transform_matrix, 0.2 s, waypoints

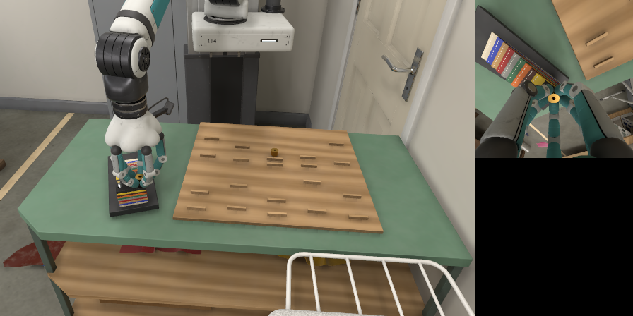R 716 -232 76, 0 -1 -100, 100 -7 0, 15, tips 0 -15 146, 14 -4 146, 9 12 147, -9 13 146, -15 -5 147. Base. Camera 1319 -119 540, -81 12 -57, 12 99 3
matrix: 0.067 0.998 0.000 0.716 0.998 -0.067 -0.005 -0.232 -0.005 0.000 -1.000 0.076; gripper: 0.015; thumb: 0.000 -0.015 0.146; index: 0.014 -0.004 0.146; middle: 0.009 0.012 0.147; ring: -0.009 0.013 0.146; little: -0.015 -0.005 0.147
base: 0.000 0.000 0.000

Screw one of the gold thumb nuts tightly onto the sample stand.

matrix: 0.490 0.872 0.004 0.716 0.872 -0.490 -0.001 -0.232 0.001 0.004 -1.000 0.076; gripper: 0.000; thumb: 0.000 -0.007 0.142; index: 0.003 -0.001 0.140; middle: 0.000 0.001 0.139; ring: -0.004 0.002 0.140; little: -0.001 -0.001 0.139
